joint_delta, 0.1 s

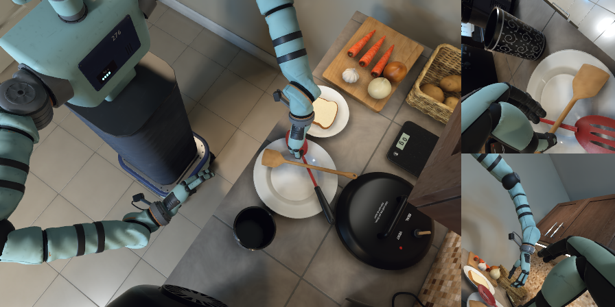R joints 80 76 -104 109 -114 -48 -140, 458 -131 186, 27 77 -57, 20 53 82, 81, tips 13 -10 103, 18 88 105, 3 89 106. L joints 111 40 -125 71 -53 35 122, 618 133 136, 25 31 -92, -32 92 22, 24, tips 12 -21 105, 18 -57 106, 3 -58 106. Torso joints 326. Camera 627 -237 989, -18 26 -95, 82 57 0

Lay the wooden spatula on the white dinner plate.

Rt500500500i500502499m500500500 L505402424473466392627499t500500500i500500500m500500500
